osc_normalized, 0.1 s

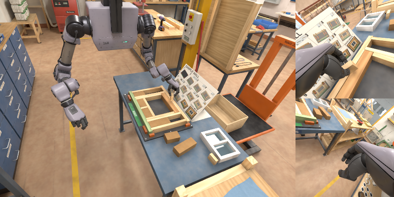R 400 -291 160, -1 0 -100, 87 50 -1, 29, tips 15 25 124, 22 69 126, 5 68 125, -11 40 66, -27 38 60. L 256 390 115, 11 -7 -99, -50 -87 1, 14, tips 15 -33 124, 22 -62 125, 5 -62 125, -12 -43 56, -28 -40 51. Base. Camera 1095 -222 894, -70 33 -64, 37 93 8

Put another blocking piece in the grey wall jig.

[0.000, 0.000, 0.000, 0.000, 0.000, 0.000, 0.40, 0.000, 0.000, 0.000, 0.000, 0.000, 0.000, 0.000, 0.000, 0.000, 0.000, 0.000, 0.000, 0.000, 0.000, 0.000, 0.000, 0.000, 0.000, 0.000, 0.000, 0.000, 1.00, 0.000, 0.000, 0.000, 0.000, 0.000, 0.000, 0.000, 0.000, 0.000, 0.000, 0.000, 0.000, 0.000, 0.000, 0.000, 0.003, -0.154, 0.093]
